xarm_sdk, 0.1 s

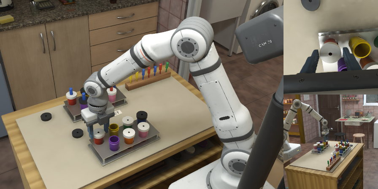R 465 300 996, 2 0 -100, 5 -100 0, 52. Base. Camera -305 631 1815, 66 -44 -61, -53 -85 5
arm.set_servo_cartesian([464.8, 300.5, 996.1, -179.8, -1.2, 2.6])
arm.set_gripper_position(402)
base.move(0.0, 0.0, 0.0)

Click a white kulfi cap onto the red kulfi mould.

arm.set_servo_cartesian([464.8, 300.0, 1005.9, -179.8, -1.2, 2.6])
